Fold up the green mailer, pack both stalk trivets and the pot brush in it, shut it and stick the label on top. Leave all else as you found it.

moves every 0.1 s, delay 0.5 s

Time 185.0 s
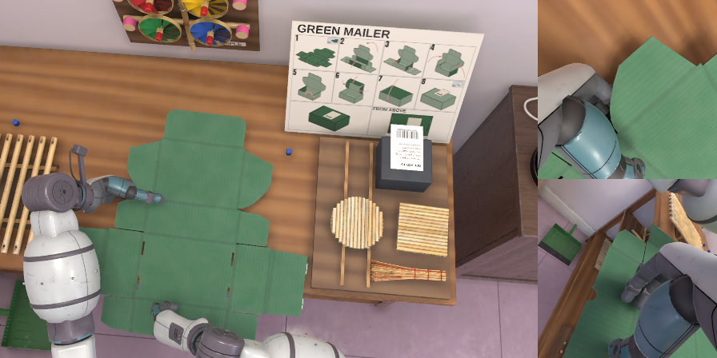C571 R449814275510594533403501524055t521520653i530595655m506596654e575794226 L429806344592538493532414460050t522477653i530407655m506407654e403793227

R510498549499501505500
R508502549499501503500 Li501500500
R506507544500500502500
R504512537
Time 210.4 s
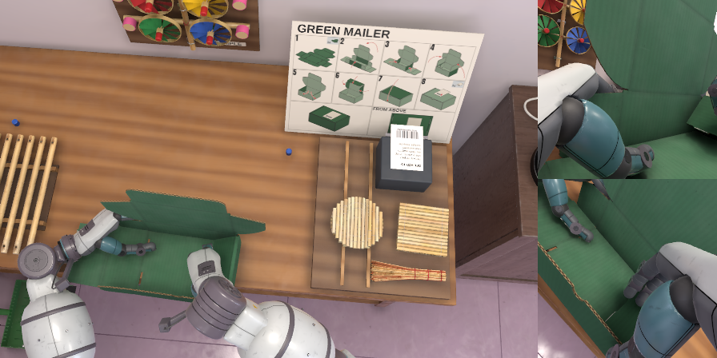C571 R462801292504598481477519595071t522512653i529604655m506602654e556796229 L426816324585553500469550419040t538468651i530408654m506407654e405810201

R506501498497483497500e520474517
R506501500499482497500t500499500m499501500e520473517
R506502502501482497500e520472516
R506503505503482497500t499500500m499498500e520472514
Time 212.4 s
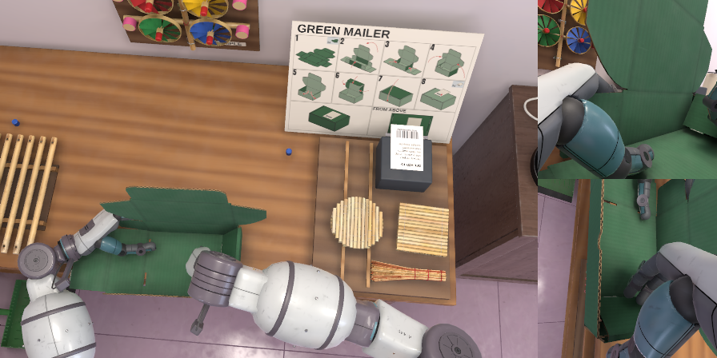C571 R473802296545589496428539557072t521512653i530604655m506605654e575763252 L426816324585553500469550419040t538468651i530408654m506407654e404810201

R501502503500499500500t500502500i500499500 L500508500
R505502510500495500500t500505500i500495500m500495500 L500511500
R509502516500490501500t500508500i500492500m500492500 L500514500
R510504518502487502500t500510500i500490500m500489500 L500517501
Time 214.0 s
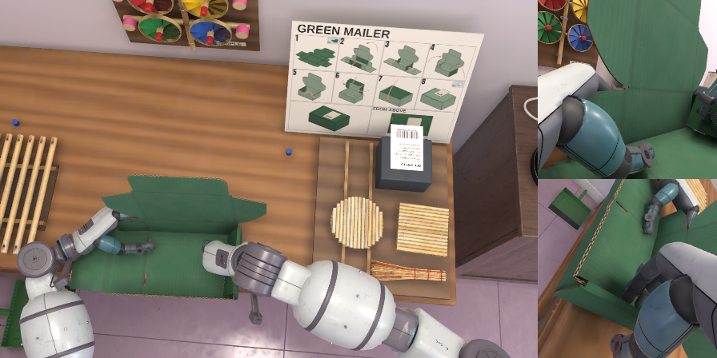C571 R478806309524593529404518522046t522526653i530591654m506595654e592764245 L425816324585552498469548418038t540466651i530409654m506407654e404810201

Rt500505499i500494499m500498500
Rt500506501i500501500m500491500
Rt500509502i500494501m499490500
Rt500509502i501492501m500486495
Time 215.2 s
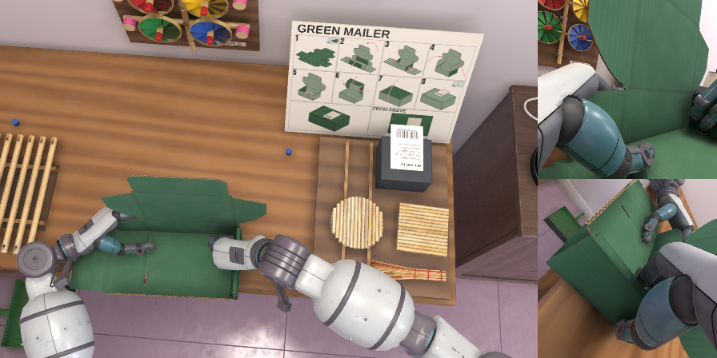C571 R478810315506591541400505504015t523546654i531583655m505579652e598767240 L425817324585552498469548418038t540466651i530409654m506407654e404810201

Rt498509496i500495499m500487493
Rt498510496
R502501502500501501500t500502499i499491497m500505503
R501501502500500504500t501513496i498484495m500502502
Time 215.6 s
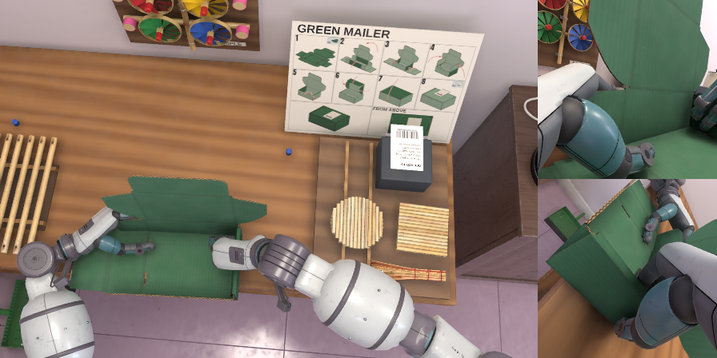C571 R478810315506591541400505504012t523547653i531581656m506577651e598767240 L425817324585552498469548418038t540466651i530409654m506407654e404810201

R501501502500500507500t503523491i498477492m500497500e509502493
R501500502500500509500t503528488i499475491m500494498
R500500503500500509500 Lt481511502i500504500m500503500
R498501502500500509500 Li500498500m500500501
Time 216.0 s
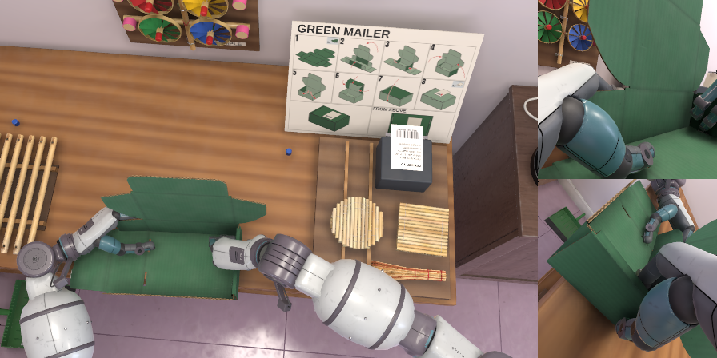C571 R478810316506591541400505503010t522548652i531579656m506576650e598767240 L425817324585552498469548418038t540466651i530409654m506407654e404810201

R498501502500500508500t504524490 Li500503500m500503500
R497500502501500507500i499480492
R497501502501500507500 Li500504500
R497501501500500507500
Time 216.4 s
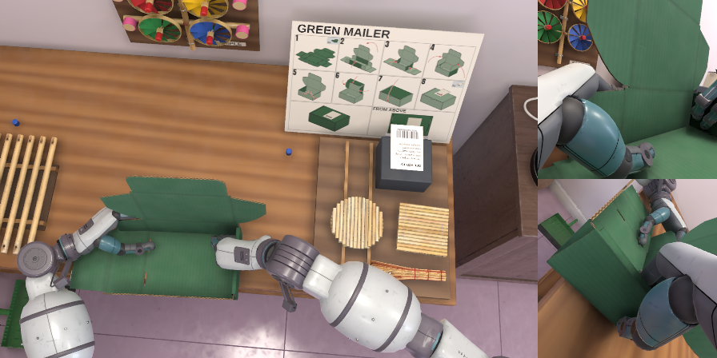C571 R478809316499591541400497504006t521550652i530575655m506577652e601768237 L425816324585552498469548418038t540466651i530409654m506407654e404810202

R496501501500499506500
R496501501500499505500
R495501501500499504500
R495501502500500504500
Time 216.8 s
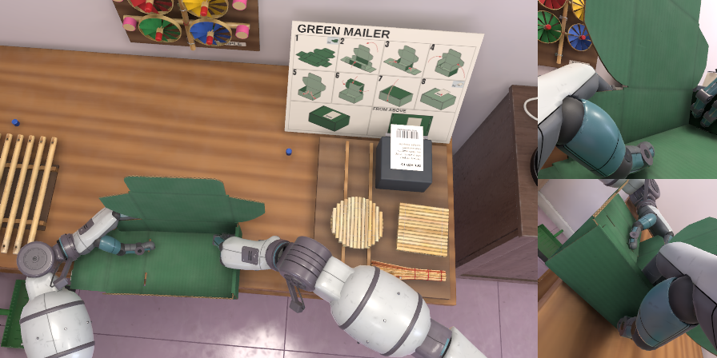C571 R479809316489590541401486504005t521550651i531574655m506577652e604770233 L425817324585552498469548418035t540466651i530410655m506410654e404810202

R495501502500500504500
Rt506524490m501494498
hold
hold
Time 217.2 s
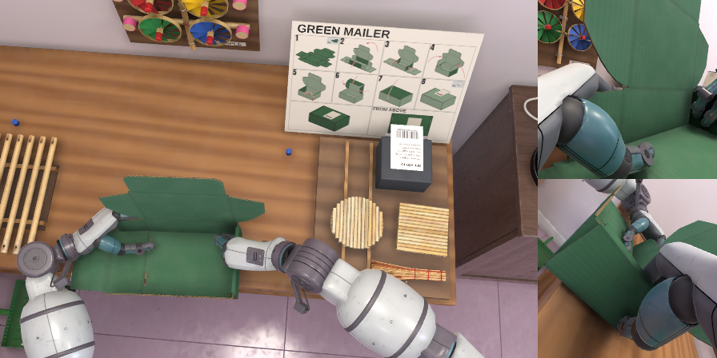C571 R479809316482589542403478504005t521550651i531573655m506578653e606772230 L425817324585552498469548418035t540466651i530411655m506411654e404810202

R494502500500499496500
R493503500501499492500
R493502500502500490500
R493502500502500490500
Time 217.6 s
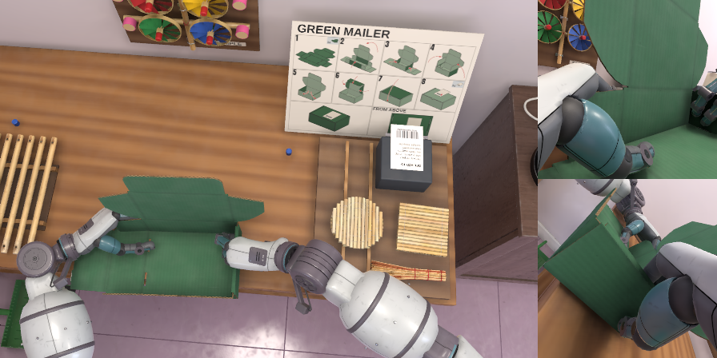C571 R479809316479588542403475504005t520550651i531573655m506578653e607773229 L425817324585552498469548418035t540466650i530411655m506411654e404810202

R493503500502500489500
R493504500502500489500
R493504500502499489500
R493504500502499488500t505526489i498482493
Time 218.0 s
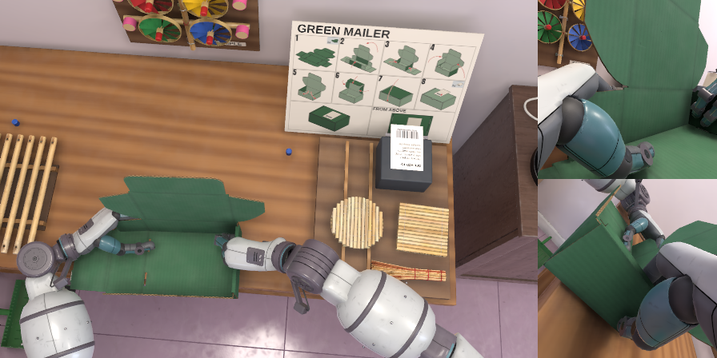C571 R479809316484589543402480504005t521550652i531573655m507577653e606772231 L425817324585552498469548418035t540466651i530411655m506411654e404810202

R493505500502500488500
R494506500502500488500
R495505501501499492500
R496505501t506528488i500483494m499499499
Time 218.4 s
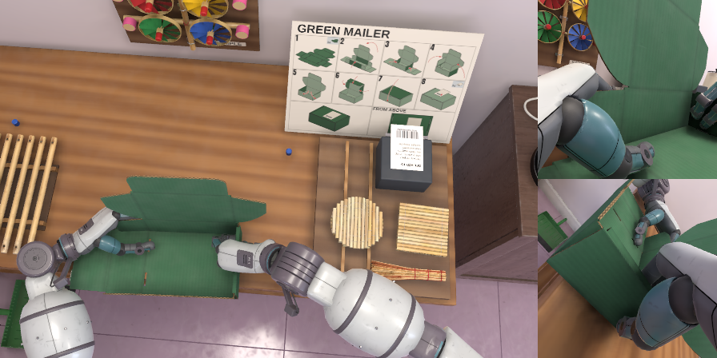C571 R478810316498589546400495504005t522549652i531573655m507575652e602770235 L425817324585553498469548418035t540466650i530411655m506411654e404810202

hold
hold
R497505500506500502500
R498505499512499505500
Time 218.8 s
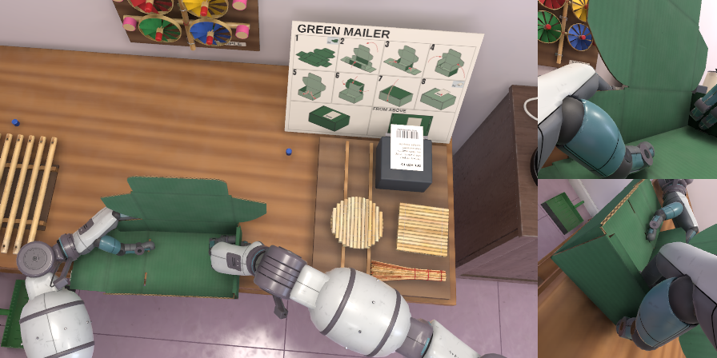C571 R478810316511586549401511504004t522548652i529573654m507573651e597768239 L425817324585553498468548418035t540466650i530410655m506411654e404809202

R498504499515499506500
R498504499516498506500
R497504499516498505500
R497504499517499503500
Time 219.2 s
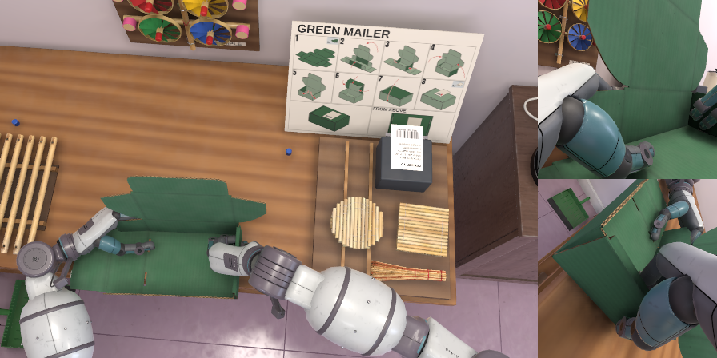C571 R478810316513585550401513504005t522548653i530572654m506573651e596767240 L425817324585553498468548418035t540466650i530410655m506411654e404810202

R497505499516499501500
R496507499515499500500
R496510500511500500500
R497515500509499499500t501528488i499482492
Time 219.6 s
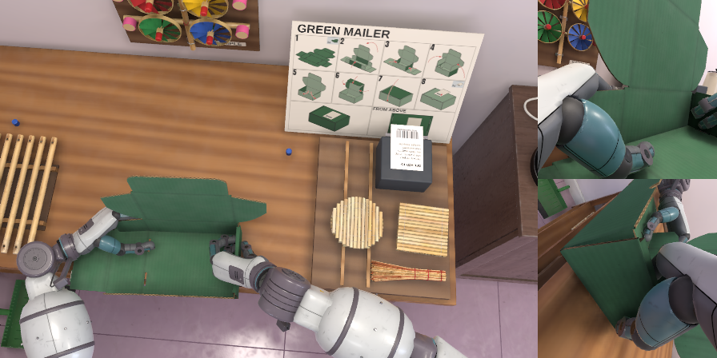C571 R478810316505574567400503504005t522548653i530572654m506573651e602773233 L425817324585553498469548418035t540466650i530410655m506411654e404810202

R497516500509499499500
hold
hold
hold
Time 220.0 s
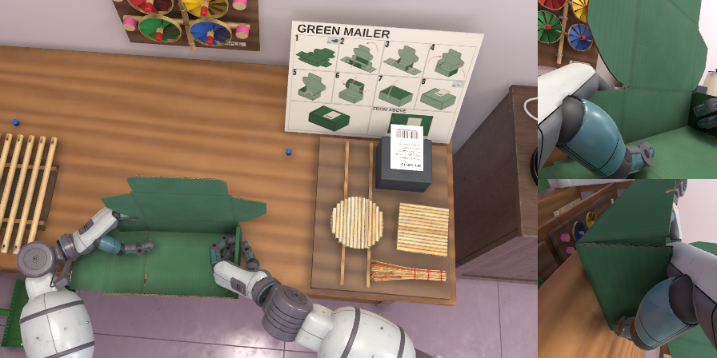C571 R477810315503561579400500504005t525547653i530571654m506573651e603781225 L425817324585553498469548418035t540466650i530410655m506411654e404810202

R498515500511498499500
R498516500512498499500
R498517501513498500500
R498518500514498500500
R498519500
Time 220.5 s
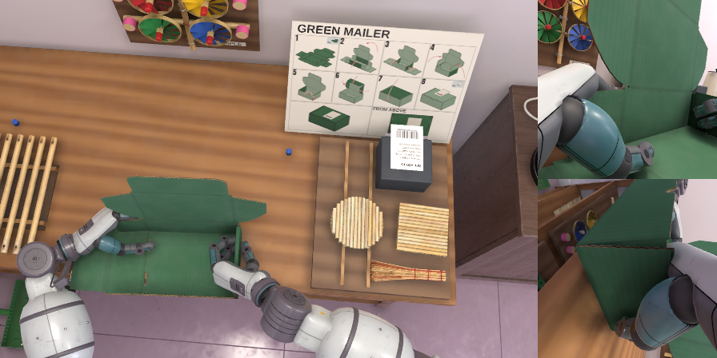C571 R477810315504562578400500505005t523547653i529570654m506573651e603781224 L425817324585553498469548418035t540465650i530410655m506411654e404809202

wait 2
R497521500
R497522500512498501500
R497523500513498501500
hold
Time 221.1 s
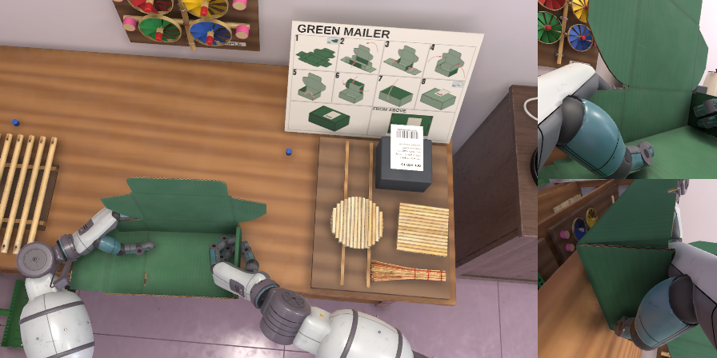C571 R477810315505560580400501506005t524547653i530571654m506573651e603782224 L425816324585552498469548418034t540465650i530410655m506411654e404810202

hold
hold
R498526500511497500500
R498527500511497498500
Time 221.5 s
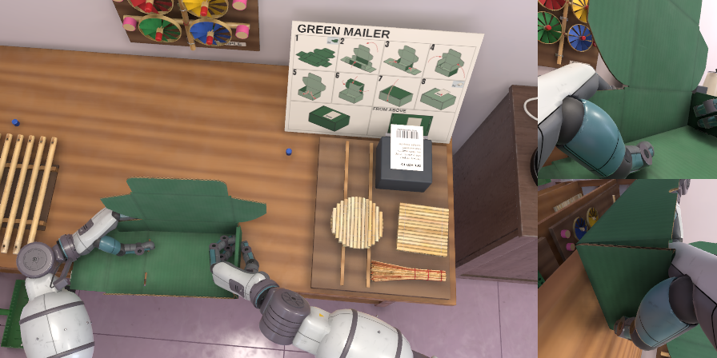C571 R477810315506559580400502506005t524547653i530571654m506573651e603782224 L425816324585552499469548418034t540465650i530410655m506411654e404810201

R498528500510497497500
R497529500510498498500
R498530499510498498500
R498530499510497498500e499521479
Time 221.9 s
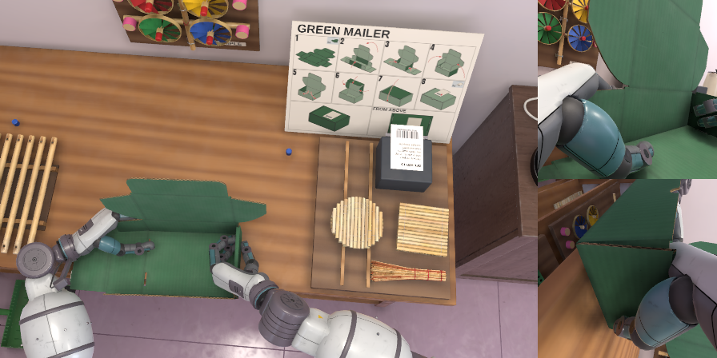C571 R477809315506558581400503506005t525547653i530571654m506573651e602782224 L425816324585552499469549418034t540465650i530410655m506411654e404810201

R498530499509497498500
R499531499509497499500
hold
R499530499510497501500
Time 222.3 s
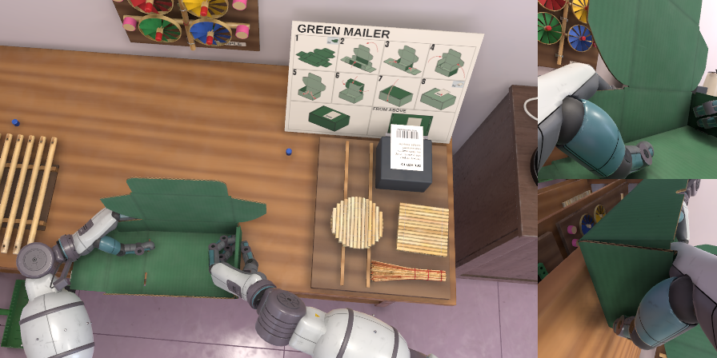C571 R477809316509557582400508505004t526547653i530571654m506573651e601781226 L425816324585552499469549418034t539465650i530410655m506411654e404810201

hold
hold
Rt499523491i500485495m500502501
Rt499519493i500488496m500503502
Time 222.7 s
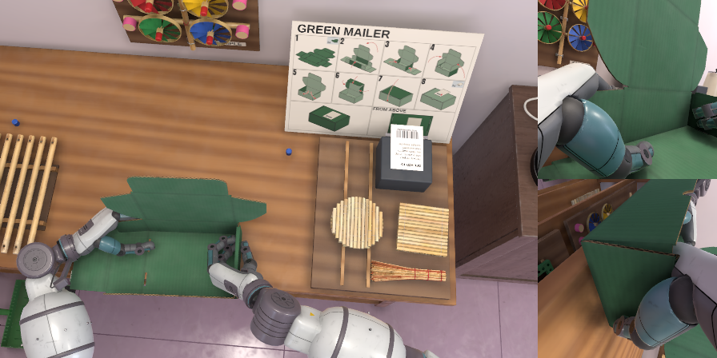C571 R477810316512557581401514505004t525547653i529571654m506573651e600780228 L425817324585552499469548418035t539465650i530410655m506411654e404810201

Rt498516494i500490497m500504502
Rt498515494i500491497m500503501
Rt498514495i500492497
Rt498513496i500493498m500502501
Ri500494498
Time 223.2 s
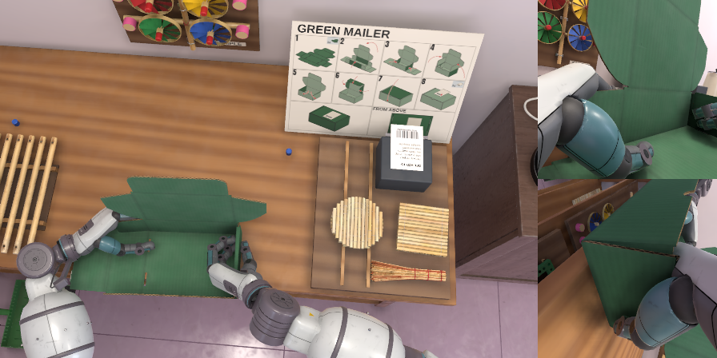C571 R477810316512557581401514505005t525547653i529571654m506573651e600780228 L425817324585552499469548418034t539465650i529410655m506411654e404810202

Rt499512496
Ri500495498
Rt499512496
Rm500501500
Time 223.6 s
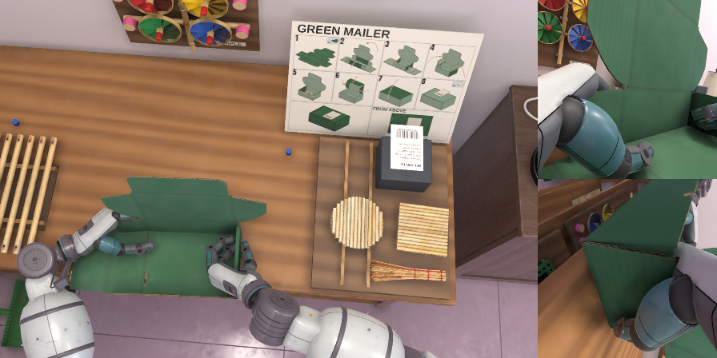C571 R477810315512557581401514505009t524545653i529570654m506577653e600780228 L425817324585552499469548418034t539465650i529410655m506411654e404810201

L503514500
L503514499
L503514498
L503514497
L503514497
L504514497
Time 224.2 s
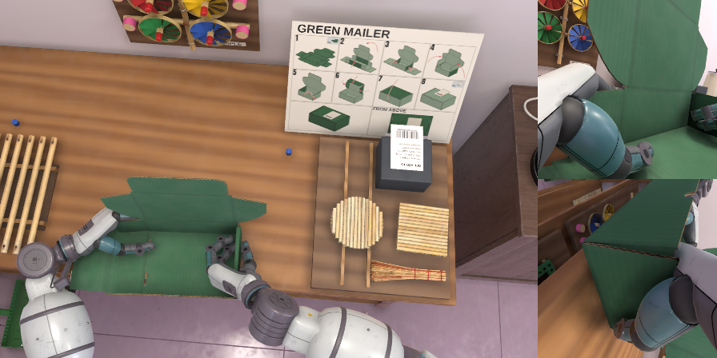C571 R477810315513557581401514505010t524545653i529570654m506578653e599780228 L425817324585552499469548418034t539465650i529410655m506411654e404810201

hold
L504513498
hold
hold
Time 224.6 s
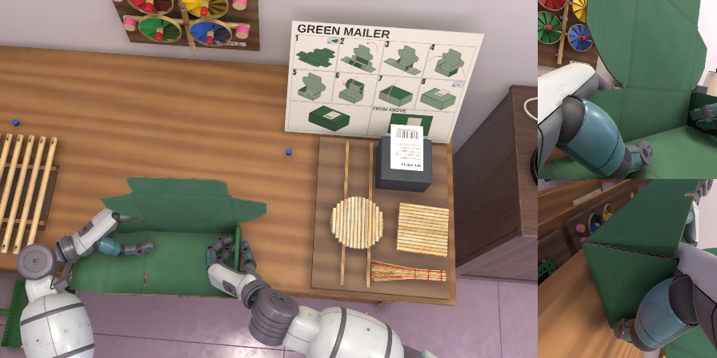C571 R477810315513557581401515505010t523545653i529570654m506579653e599780228 L425817323585552499469548418033t538463650i529408655m506411654e404810200

R502528501511497502500t500513496i500494498m500499500
R502529502t500518494i500491497m500498499
R502530502512496502500t500519493i500490497
R503530503t500519493m500498499
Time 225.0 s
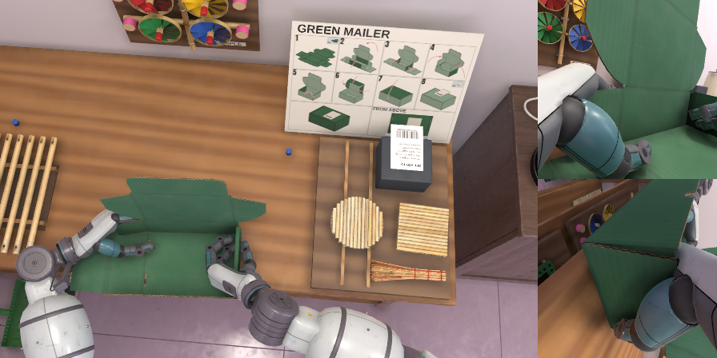C571 R477810315512557581401514505010t523545653i529570654m506579653e599780228 L425817322585552499470548418033t538462650i529407655m506411654e404811199

R503531503512496502500
R503532503512496503500
hold
R502533503511495504500
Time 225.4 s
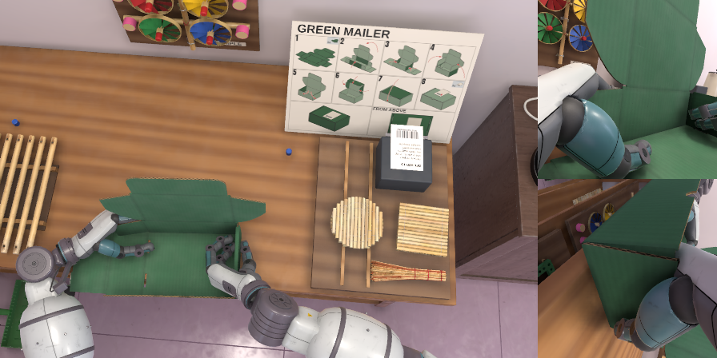C571 R477810315512556582401515505008t524545653i529570654m506577653e600780228 L424817322585552499470548418033t538462650i529407655m506411654e404811199

hold
hold
L505514501
hold
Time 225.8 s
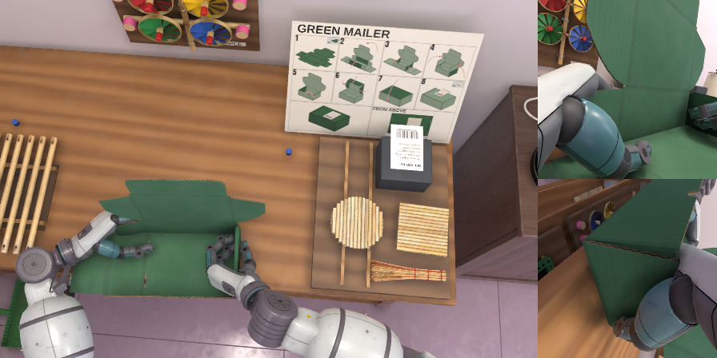C571 R477810316513554583401516505007t526546653i530571654m506576652e600780228 L424817322585552500470549418033t538462650i529407655m506411654e404811199

R504533503t497517494i500491496
R503530503507497504500t496514496i500493498m500501501
R503526503504497505500t496511497i500494498m500502501
R502521503503497506500t497509497i500495498m500503501
R502514505504498504500t500509497
R502508506504498503500i500497499
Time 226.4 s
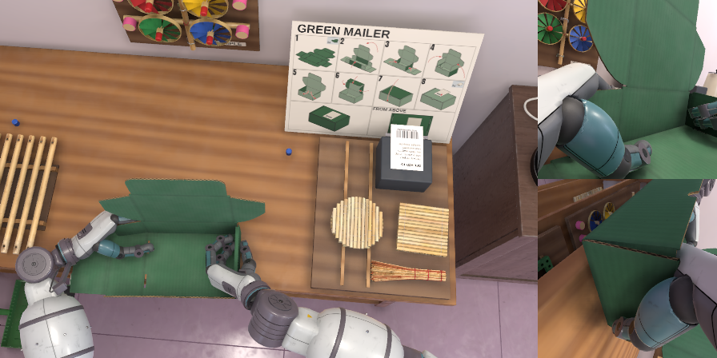C571 R477810316512554583401516504008t527546653i530571654m506576652e600780228 L424817322585552499470549418033t538463650i529407655m506411654e404811199

R502504505501498503500t503509498
R501500505498498503500t502508498
R500498504497498503500t502507498m500501500
R500498503498498502500t501506498
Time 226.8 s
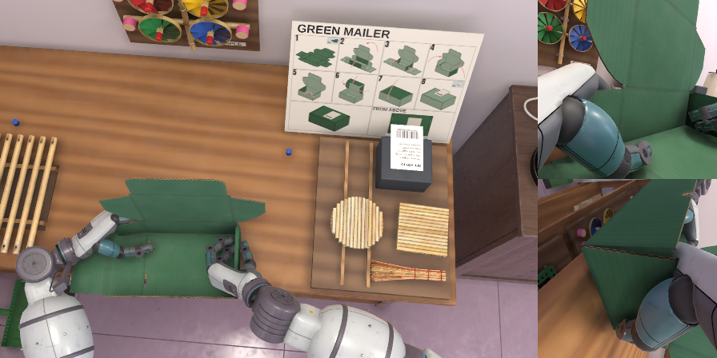C571 R477811315511561579401513504010t519544653i530570654m506578653e600779229 L424817322585552499470548418034t538463650i529408655m506411654e404811199

hold
Rt499505499
R499503502
Rt499507498 L504513499
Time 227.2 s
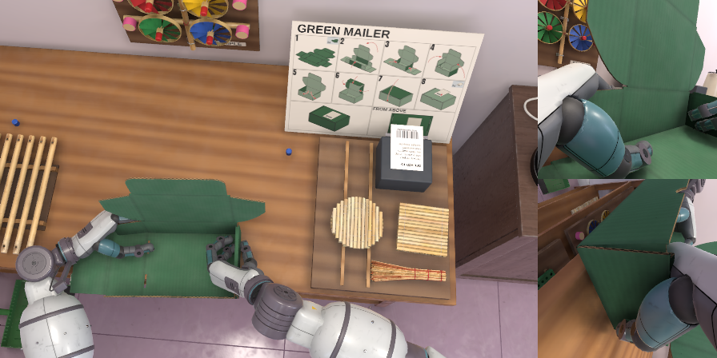C571 R477811315510564576401510504010t521545653i530572654m506579654e601778229 L424817322585552499469548418034t539464650i529409655m506411654e404811199

R499503502t500511497i499493498m500498500 L504507501
R499504502t500512496i499492497 L503500504
Rt500512496 L497492505
Rt500512496i500491497m500499499 L487488504501499500500
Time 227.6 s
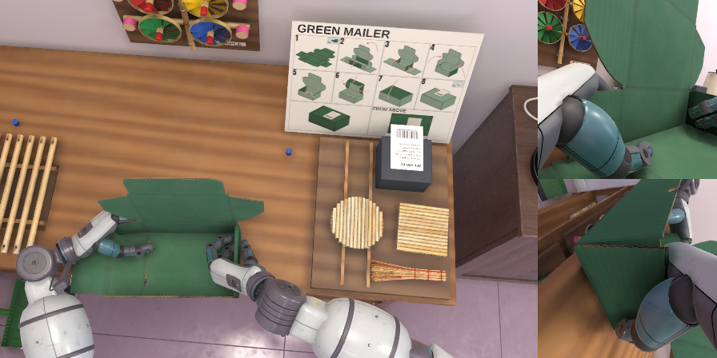C571 R477810316507566575400509502010t521545653i530572654m506580654e602777230 L424817322585552499469548418034t539464650i529409655m506411654e404811199

L471489502499497500500
L459491500497494499500t496503501i500495500m500497501
R500502499 L451493499496493499500t499500500i500495500
L449496498495493499500t499500500i500495500m500497500
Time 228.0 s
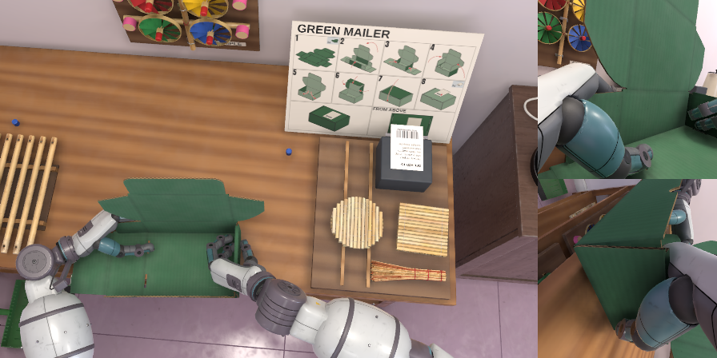C571 R477810316507565575400508502009t521546653i529572654m506579654e602777230 L425815323585552499469548418039t535470652i529411655m506411654e404810201

L451497495495493499500
L457497489495492499500t500501500
L471496474495491499500
L486494459495490498500
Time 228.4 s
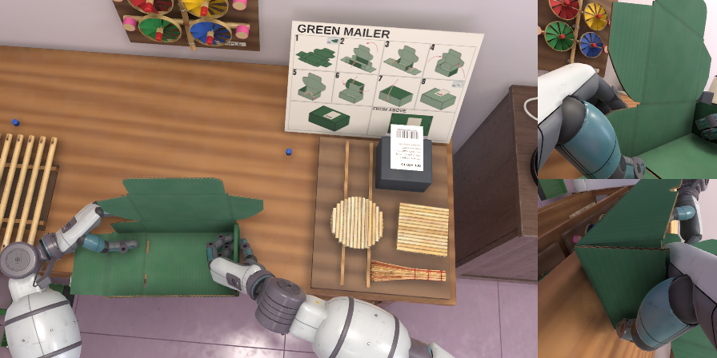C571 R476810316507565575400508502008t521547653i530572654m506578653e602777230 L412810324586552502474546415047t522477653i530410655m506409655e396807200

L497495449494489497500
L502495446495489496500e515524437
Rt499511497 L506498445495489496500e522522437
L508501445496489496500
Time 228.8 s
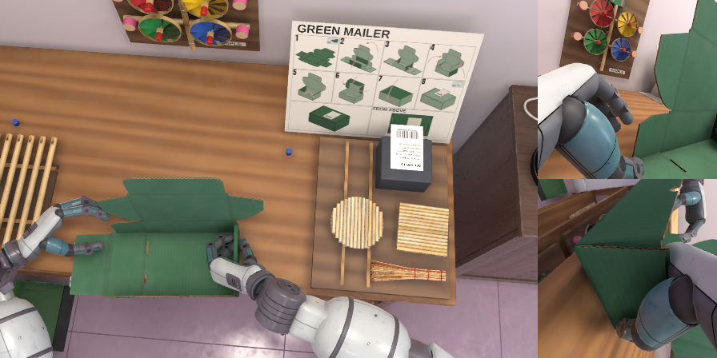C571 R477811316507566575400508502008t521547653i530572654m506578653e602777230 L395808322586551507483541410049t521477653i530407655m506407654e390805198

L510501446497489496500
L511501446497490496500
L514501448497490496500
L519501453497491496500e518499433
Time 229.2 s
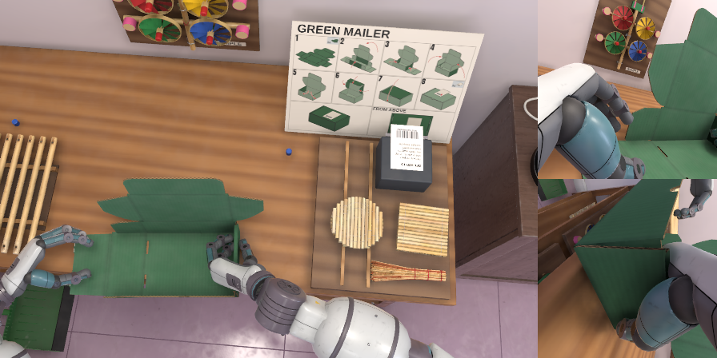C571 R477811316507566575400508502008t521547653i530572654m506578653e602777230 L391805304586549516498534406050t521477653i530407655m506407654e392814175

L531501465498492496500e504491433
L542501477499494497500e499487441
L550502485500495498500e505488453
L552502488500496498500e504488460
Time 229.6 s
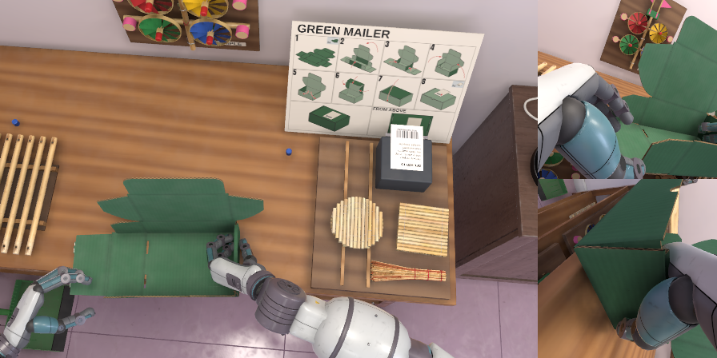C571 R477811316507566575400508502008t520547653i530572655m506578653e602777230 L394804282584546528516529406050t521477653i530407655m506407654e403821148

L551502492500497498500e498488468
L547502496500497499500e499492479
L544503501500498499500e504498490
L542504504e502500497
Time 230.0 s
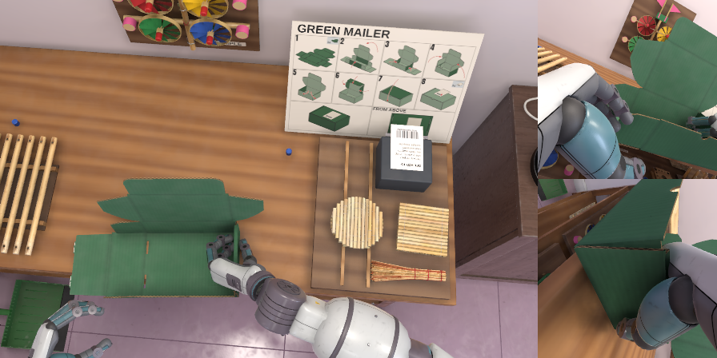C571 R477811316507565575400508502008t520547653i530572655m506578653e602777230 L406804267582544537529525408050t521477653i530407655m506407654e408818122

L542504506e501501502
L541504506500500500500e501501503
L541504506e507504505
Rt499510496i500490496 L540503506e507504506
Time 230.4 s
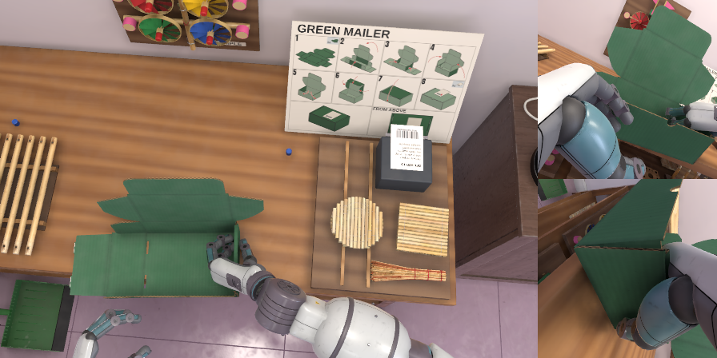C571 R477811316507565575400508502008t520547653i530572655m506578653e602777230 L427805264580543542534524409050t521477653i530407655m506407654e409814108

L540504506500499500500e505504507
L537503507e502504509
L528503509e501505512
L519500510e505506513
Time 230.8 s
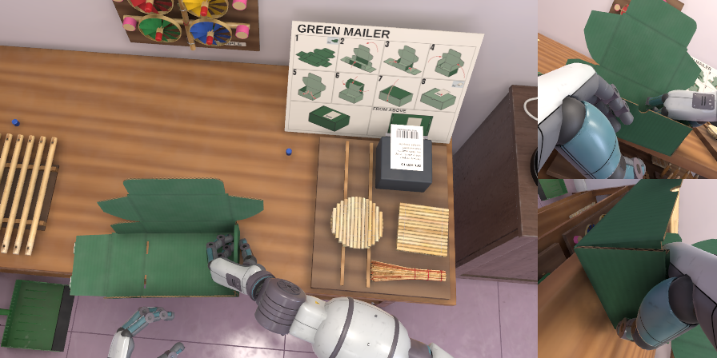C571 R477811316507565575400508502008t520547653i530572655m506578653e602777230 L445806266580542542535524410050t521477653i530407655m506407654e410814108

L510500507
hold
hold
hold
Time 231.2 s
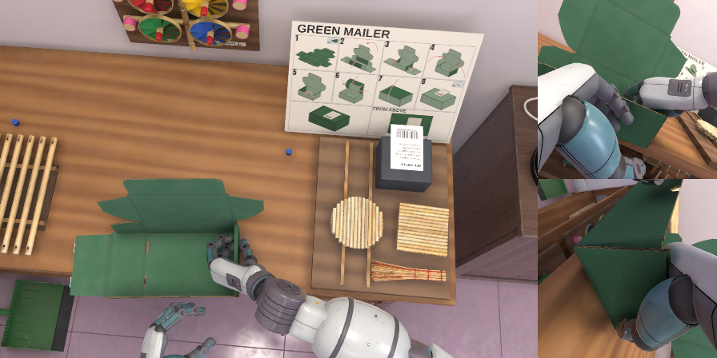C571 R477811316507565575400508502008t520547653i530572654m506578653e601777230 L461808269580542543536524410050t521477653i530407655m506407654e413816111

hold
hold
L499500500m500499500
hold
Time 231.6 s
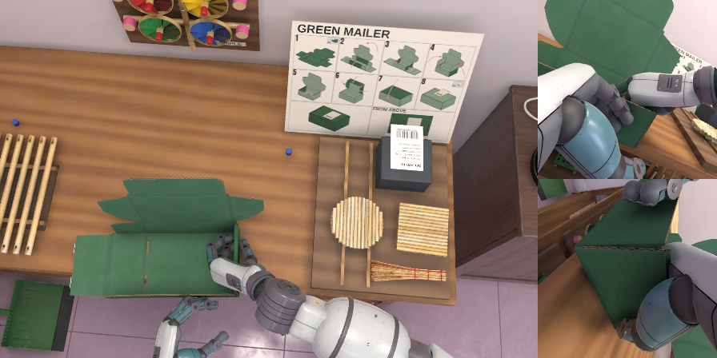C571 R477811316507565575400508502008t520546653i530572654m506578653e602777230 L466808272580542543536524410050t521477653i530407655m506407654e415818115

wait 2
Rt499514495i499487496m500498500 L500500502
R500501500501500499500t499515495 L500499503m499499501
R500505499506498499500t499516495i500486495
R500509498511495499500 L500500501
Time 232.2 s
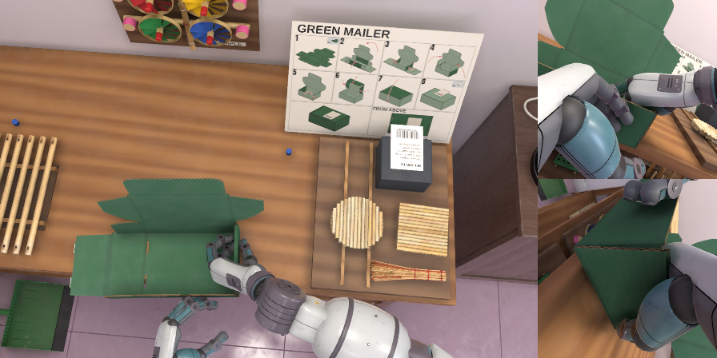C571 R477811316507566575400508502008t520546653i530572654m506578653e602777230 L466807272580542543536524410050t521477653i530407655m506407654e414818115

R500513497512495497500 Lm500498500
R501520498511496496500t504519494i499489496 Lm500497500
R502521499509498497500
R503520500508498498500 Lm500497500
hold
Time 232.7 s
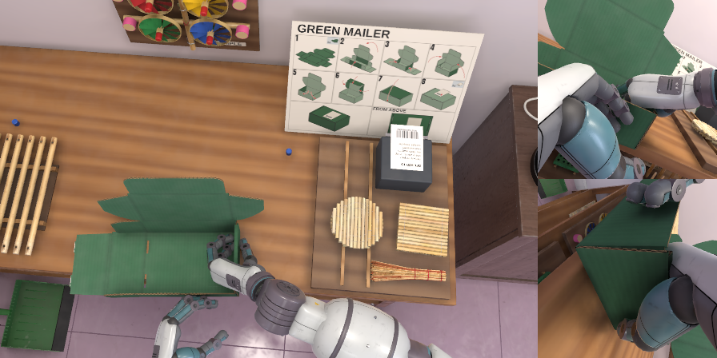C571 R476811316507563577400509502007t520546653i530571654m506576653e602778229 L466807272580542543536524410050t521477653i530407655m505408655e415818116

hold
R503516501504498501500t503515495i500491497 Lt500502500i500498500m500495500
R503513501498499502500t501505499i500497499 Lt500505500i500495500m500491500
R503508503495499503500t501499500i500500499 Lt500508500i500492500m500487499
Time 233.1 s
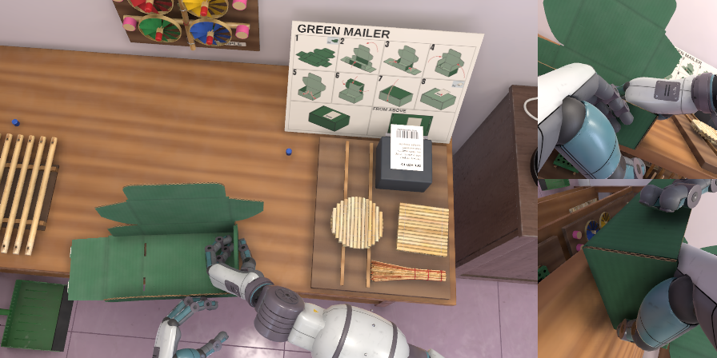C571 R476811316506558581401512499008t519546653i530571654m506576653e601778228 L466807272580542543536524410050t521477653i530407655m506407655e415818116

R502504504491499503500t502499500i500501500m500501500 Lt500509500i500491500m500483499
R502501504488499503500m500502500e504480513 Lm500483500
R501499503485499503500t501499500i501502501e502478515 L498499500m500488500
R501498502484499502500t501497500i501504500m500504500 L485498489
